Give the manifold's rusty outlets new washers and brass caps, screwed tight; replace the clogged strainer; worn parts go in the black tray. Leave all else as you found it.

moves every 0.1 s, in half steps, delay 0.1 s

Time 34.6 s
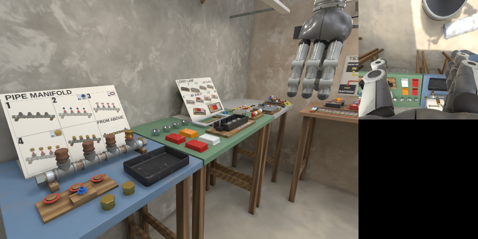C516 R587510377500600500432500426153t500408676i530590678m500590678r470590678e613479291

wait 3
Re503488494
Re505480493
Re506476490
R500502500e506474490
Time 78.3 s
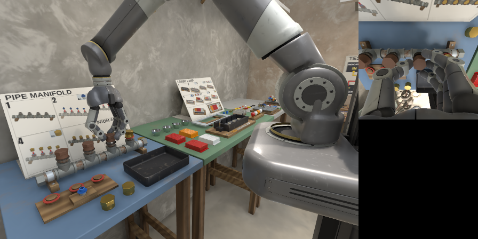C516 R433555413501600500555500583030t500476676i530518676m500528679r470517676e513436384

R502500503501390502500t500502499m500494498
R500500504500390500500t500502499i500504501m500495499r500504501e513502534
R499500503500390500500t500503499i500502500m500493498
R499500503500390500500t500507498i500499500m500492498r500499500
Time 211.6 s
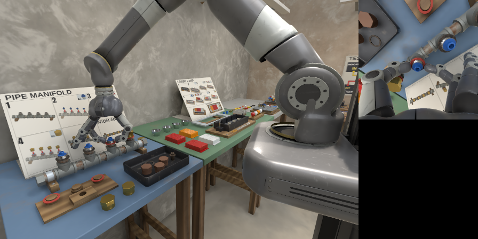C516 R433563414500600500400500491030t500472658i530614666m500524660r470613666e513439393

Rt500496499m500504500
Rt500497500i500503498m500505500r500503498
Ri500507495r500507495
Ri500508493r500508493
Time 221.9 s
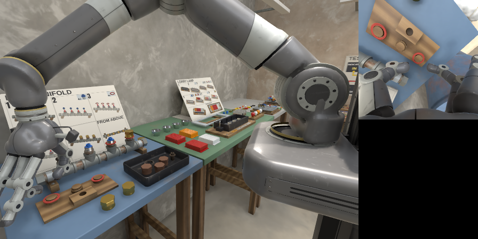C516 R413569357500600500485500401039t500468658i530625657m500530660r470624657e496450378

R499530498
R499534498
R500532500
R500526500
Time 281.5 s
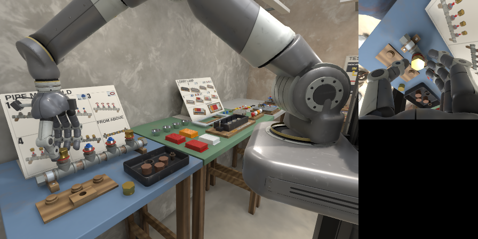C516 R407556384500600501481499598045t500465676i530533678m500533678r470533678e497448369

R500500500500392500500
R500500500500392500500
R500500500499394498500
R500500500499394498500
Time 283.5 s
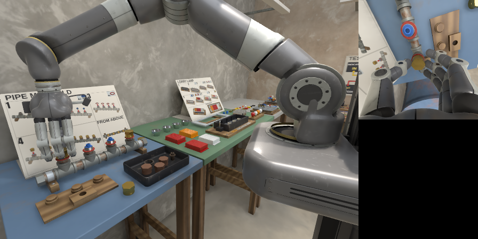C516 R407556384500600500548500412031t500472676i530526678m500526679r470525678e499453393

Rt500523491i500490497m500486495r500490497
R500500500500526500500t500519492i500492497m500487495r500492497
R502498499500564500500t500517494i500495499m500485496r500494499
R502498496500588500500t500512496i500499500m500486497r500499500
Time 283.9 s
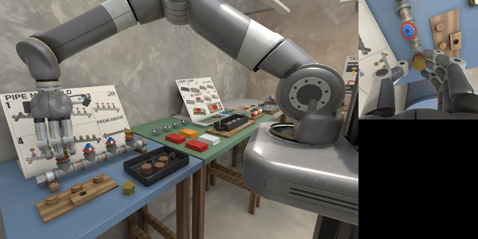C516 R407556385500600500541500409028t500477675i530518675m500527678r470517675e499453392

R502498495500594500500t500510497i500502501m500487497r500501501
R502498495500596500500t500508498i500503501m500489497r500503501
R500498496502594499500t500505499i500504502m500490498r500504502
R498498497502594499500t500504499i500504501m500492498r500505501
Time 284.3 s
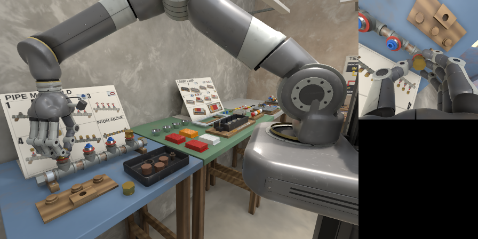C516 R407556385500600499474499403028t500476675i530518676m500527679r470517676e499451388

R499500498500594500500t500503499i500504501r500504501
R499500498501594502500t500502499m500494499r500504501
R500500500501594502500i500503501
R500500500500598500500t500510496i500498499m500490497r500498499e497496483
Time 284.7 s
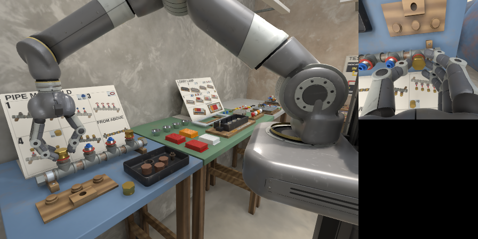C516 R407556384500600500412500452030t500473676i530522677m500526679r470522677e498449382

R500500500500602500500t500521492i500492498m500485495r500492497
R500500500500606500500t500530487i500487496m500480493r500487495
R498498501500606500500
R497498502500606500500i500492498m500477493r500492498
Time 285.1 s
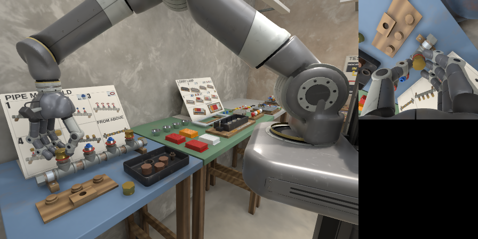C516 R407556384500600500402500519027t500476675i530516675m500526679r470516675e498448378

R495498503500606500500m500475492
R495498503500606500500r500498500
R496498505500606500500
R497498506500606500500
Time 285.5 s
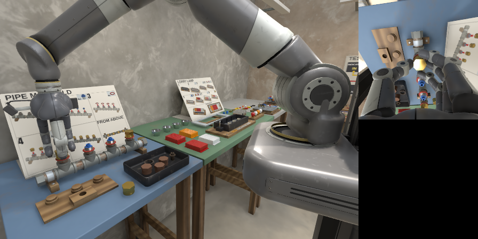C516 R407556383500600500455500589027t500477675i530509673m500527679r470508673e497448370

R497500506500606500500
R499500507500606500500
R499498507500606500500
R501498506500608500500
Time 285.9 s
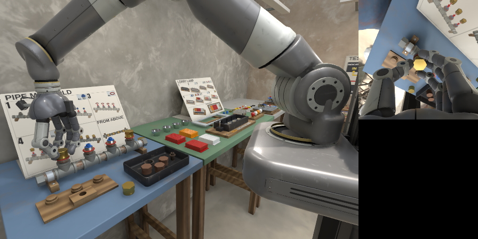C516 R407556383500600500524500597027t500478675i530509673m500527679r470508673e496448365

R502498508500600500500
R504498507500582500500
R506498506500570500500
R506500506500566500500e499502489
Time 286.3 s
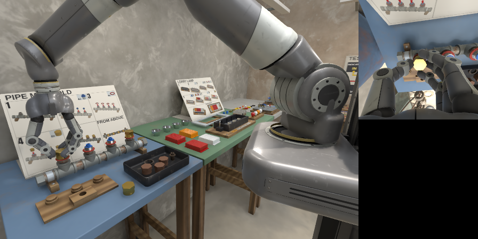C516 R406556383500600500583500556027t500478675i530508673m500527679r470508673e495450359

R506500506500566500500
R506498503498566501500
R506498503500554500500
R506498503500528500500
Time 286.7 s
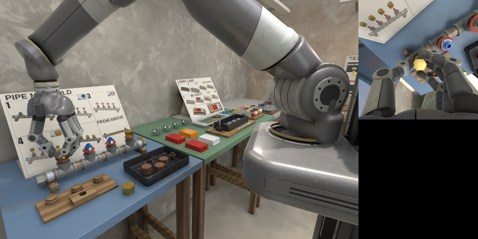C516 R406556384500600500600500505028t500477675i530508673m500528679r470508673e494451355

Rt500525489m500472490
hold
hold
Rt500514495m500484495
Rt500501500m500498500
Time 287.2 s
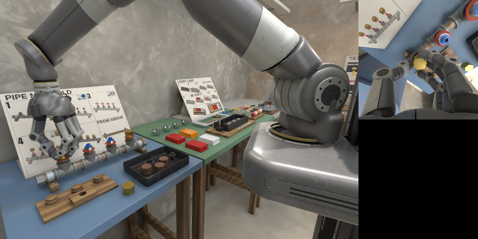C516 R406556383500600500600500499029t500477675i530508673m500529680r470508673e494451355

Rt500499500i500501500m500501500r500501500
R506500506t500498499i500503500m500503500r500503500
Rt500498499i500505500m500504499r500505500
Rt500494499i500513502m500506499r500513502
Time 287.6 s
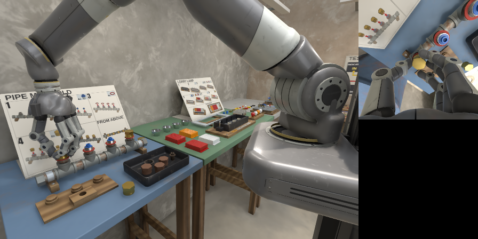C516 R406556384500600500600500498035t500473676i530510673m500531680r470510673e494451354

Rt500489500i500518504m500505499r500518504
Rt500489500i500518504m500501499r500518504
Rt500493500r500513503
Rt500499500i500507501
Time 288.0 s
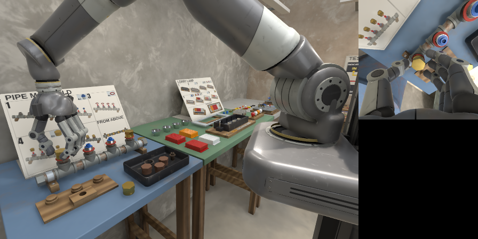C516 R407556384500600500600500498049t500463675i530529677m500535678r470529677e494451355

R500492500m500499500r500504501
R500478500
R500466500i500502501m500499500
R502466499
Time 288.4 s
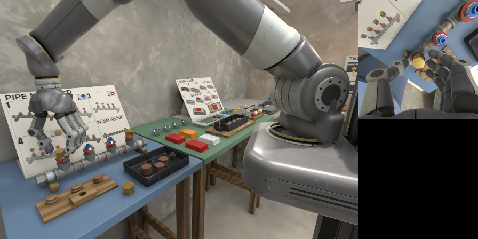C516 R407552384500600500600500498048t500464675i530533678m500534678r470533678e495449355

R503476501
R500488500
hold
hold
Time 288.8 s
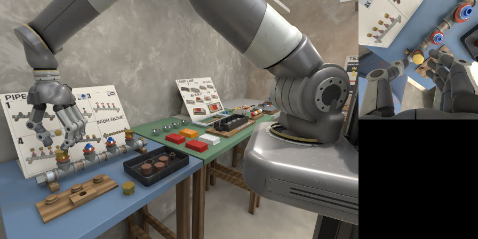C516 R407549384500600500600500498047t500464675i530534678m500534678r470533678e496448355

hold
R511496499500458500500
R522490494500414500500
R541488491500400500500
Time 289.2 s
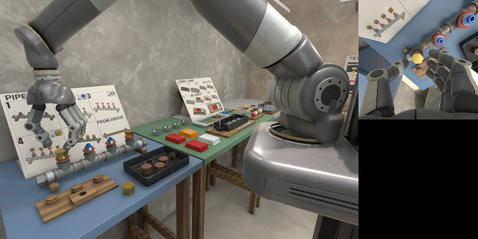C516 R409548383500600500596500529047t500464675i530534678m500534678r470533678e498445357

R557492486500400500500
R571498480500400500500
R583502476499400498500
R590506476501400497500
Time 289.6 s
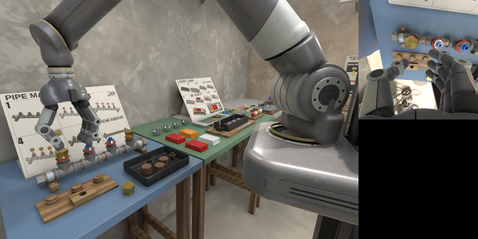C516 R424547379499600500548500588047t500464675i530534678m500534678r470533678e511434360

R594510474500400500500
R594516474499400498500
R592522475501400497500
R585532475501400497500
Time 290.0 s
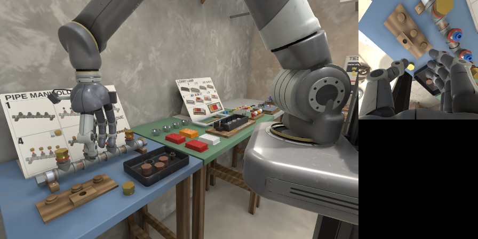C516 R442550374499600500482500598047t500464675i530534678m500534678r470533678e522426362

R578538479499402498500
R565546484499402498500
R549552488499404498500
R527550491499418498500
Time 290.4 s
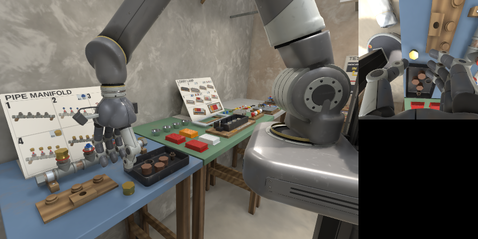C516 R459561370500600500414500551047t500464675i530534678m500534678r470533678e529423366

R513540495500438500500
R506522499500466500500
R503508501
hold
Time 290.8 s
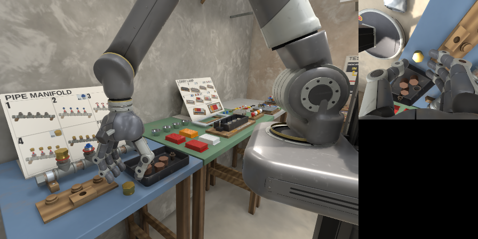C516 R461567369500600500403500523047t500464675i530534678m500534678r470533678e527424368

hold
R502516499500502500500
R503532498500504500500
R501536497
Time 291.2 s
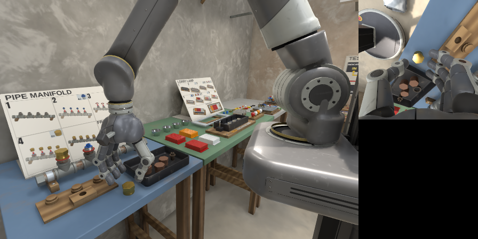C516 R461570369500600500403500525047t500464675i530534678m500534678r470533678e524425368

R500530500
R501526502
R503524501
R500514500
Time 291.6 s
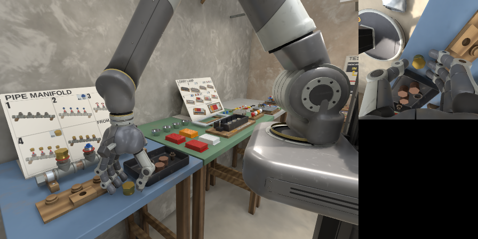C516 R461577369500600500403500525047t500464675i530534678m500534678r470533678e520428368

hold
R500500500
Rt500503500i500495499m500495499r500496500
Rt500511500i500487499m500487499r500488500
Ri500487500m500488500
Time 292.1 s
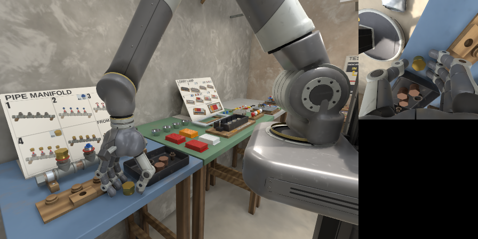C516 R461577369500600500403500525046t500464675i530533678m500533678r470533678e519428368

Rt500511500i500488500m500489500r500488500
Rt500498500i500495500m500503500r500495500
Rt500501500i500499500m500499499r500499500
Rt500505498i500499499m500495498r500500499
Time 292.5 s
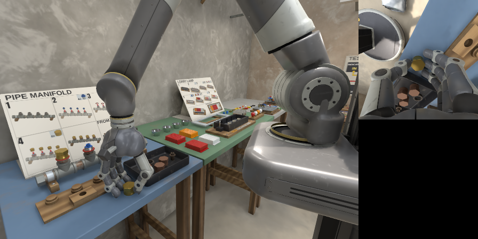C516 R461577369500600500403500525031t500471676i530519678m500525679r470520678e519428368

Rt500511496i500497498m500491498r500497498
Rt500515496i500494498m500490498r500495498
Rt500513496
Rt500511497m500489497
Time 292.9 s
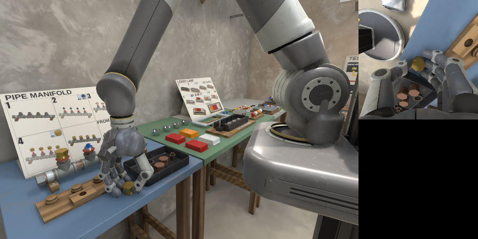C516 R461577369500600500403500525029t500475675i530516676m500527679r470517676e519428368

Rm500486496r500498500
Ri500499500m500485496r500498500
R500498500500498500500
R498482501500492500500
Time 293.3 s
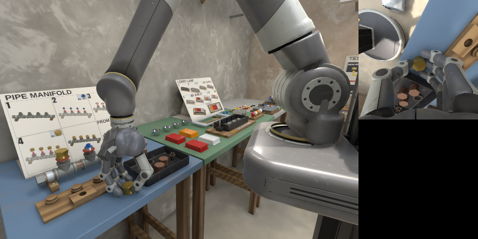C516 R461577369500600500403500525028t500476675i530513676m500527679r470514676e520428368

R497462502500480500500
R491444508500452500500
R481434515500426500500
R468436525499416498500
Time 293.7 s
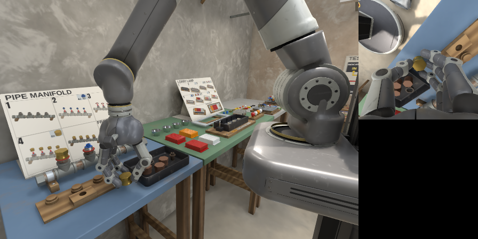C516 R459568370499600500400499498028t500476675i530513676m500527679r470514676e524425370

R458442531499416498500
R449450536500416500500i500499500m500484495
R443458542500414500500
R439464546500416500500
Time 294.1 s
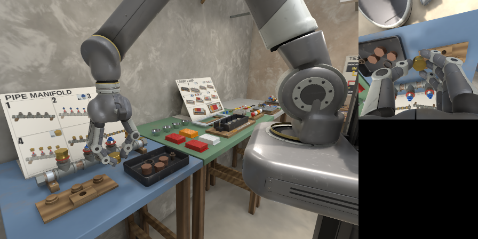C516 R450555377500600500421500438028t500476675i530513676m500527679r470514676e528424375

R434472549500416500500
R434478549502414499500e467536560
R432482550502410499500e469548587
R431486553500404500500e470562605
